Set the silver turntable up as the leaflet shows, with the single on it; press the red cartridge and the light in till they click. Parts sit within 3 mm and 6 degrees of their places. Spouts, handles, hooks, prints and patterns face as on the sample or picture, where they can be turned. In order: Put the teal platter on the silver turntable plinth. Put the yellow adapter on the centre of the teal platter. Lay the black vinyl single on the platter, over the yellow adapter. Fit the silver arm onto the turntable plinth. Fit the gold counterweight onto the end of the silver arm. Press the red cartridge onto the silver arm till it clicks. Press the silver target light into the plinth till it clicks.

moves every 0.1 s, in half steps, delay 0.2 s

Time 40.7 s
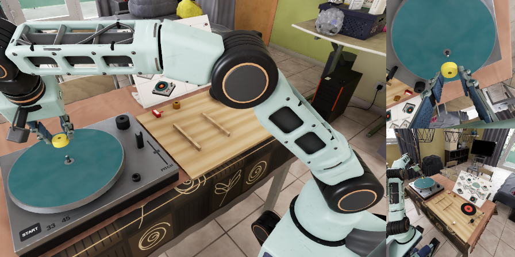C539 R420599364485591540407500464035e518541335

hold
R500520500
R500540500498500499500
R497546501
R499540502
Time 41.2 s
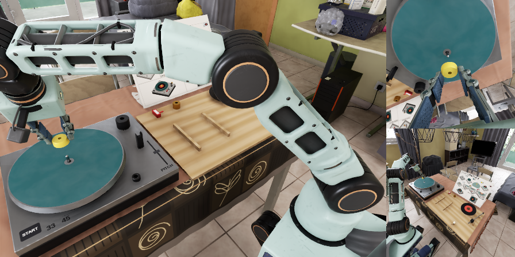C539 R420601364485591539407500464035e518541335

R500532500500498500500
R500524500
R500522500
R500524500
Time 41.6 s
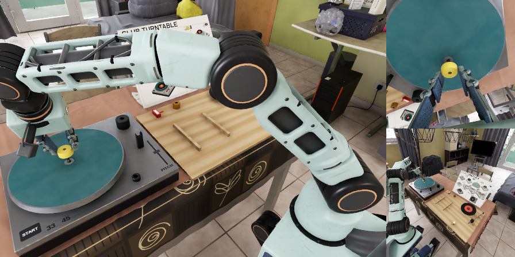C539 R419610364485591539407501464035e518541336

R500526500
R500520500
R500512500
hold
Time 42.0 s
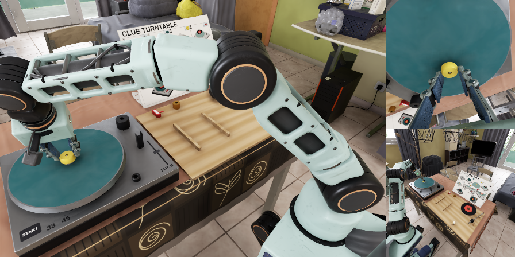C539 R419616364485591539407500463035e517541335

hold
R500502500500500500518
hold
hold
